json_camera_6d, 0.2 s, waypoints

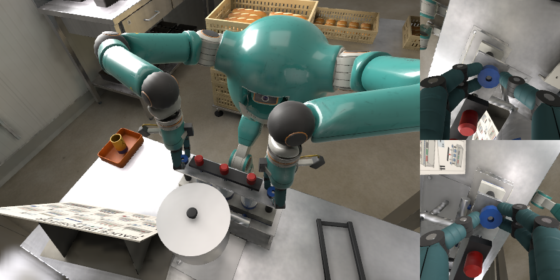R -75 52 641, 9 63 77, 1 -77 63, 19, tips 0 -19 145, 12 17 146, -12 17 147. L 150 122 556, 9 63 77, -2 77 -64, 19, tips 0 19 145, 12 -17 146, -12 -17 146. Base. Camera 765, -9 -63 -77
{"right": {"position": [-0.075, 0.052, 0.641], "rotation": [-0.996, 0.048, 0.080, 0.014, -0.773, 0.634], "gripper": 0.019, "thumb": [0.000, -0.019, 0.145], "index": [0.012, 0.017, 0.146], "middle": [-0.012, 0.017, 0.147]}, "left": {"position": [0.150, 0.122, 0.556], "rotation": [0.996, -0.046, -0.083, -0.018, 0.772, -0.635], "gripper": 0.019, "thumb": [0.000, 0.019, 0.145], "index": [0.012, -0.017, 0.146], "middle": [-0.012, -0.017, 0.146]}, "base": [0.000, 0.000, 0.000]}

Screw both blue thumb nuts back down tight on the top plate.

{"right": {"position": [-0.074, 0.054, 0.644], "rotation": [-0.991, -0.013, 0.130, 0.092, -0.774, 0.626], "gripper": 0.005, "thumb": [0.000, 0.003, 0.135], "index": [0.012, 0.000, 0.140], "middle": [-0.012, 0.000, 0.140]}, "left": {"position": [0.151, 0.125, 0.559], "rotation": [0.992, 0.012, -0.129, -0.091, 0.773, -0.628], "gripper": 0.004, "thumb": [0.000, -0.002, 0.136], "index": [0.012, 0.001, 0.139], "middle": [-0.012, -0.001, 0.139]}, "base": [0.000, 0.000, 0.000]}
